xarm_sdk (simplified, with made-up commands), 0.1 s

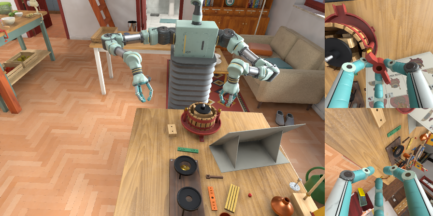R 491 -299 259, 55 32 -77, 66 39 64, 24, tips 0 -20 146, 17 10 146, -17 10 147. L 436 194 223, 0 1 -100, -45 89 1, 21, tips 0 20 145, 16 -10 145, -14 -9 145. Base. Camera 1449 -179 940, -79 -2 -61, -4 100 3
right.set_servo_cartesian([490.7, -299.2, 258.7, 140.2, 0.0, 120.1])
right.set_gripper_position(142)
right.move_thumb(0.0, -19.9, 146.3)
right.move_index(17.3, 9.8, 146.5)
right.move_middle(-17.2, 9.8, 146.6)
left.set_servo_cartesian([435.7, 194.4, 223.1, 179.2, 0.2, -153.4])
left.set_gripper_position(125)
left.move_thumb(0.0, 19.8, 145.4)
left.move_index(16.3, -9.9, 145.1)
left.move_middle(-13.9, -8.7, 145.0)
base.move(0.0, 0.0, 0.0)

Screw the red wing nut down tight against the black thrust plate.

right.set_servo_cartesian([490.6, -299.2, 258.6, 140.2, 0.0, 120.1])
right.set_gripper_position(143)
right.move_thumb(0.0, -19.5, 146.3)
right.move_index(17.4, 9.8, 146.4)
right.move_middle(-16.8, 9.7, 146.6)
left.set_servo_cartesian([428.5, 125.1, 236.3, 179.1, -0.3, -169.7])
left.set_gripper_position(39)
left.move_thumb(0.0, -7.6, 129.5)
left.move_index(-12.7, 10.1, 122.1)
left.move_middle(15.7, 9.3, 121.2)
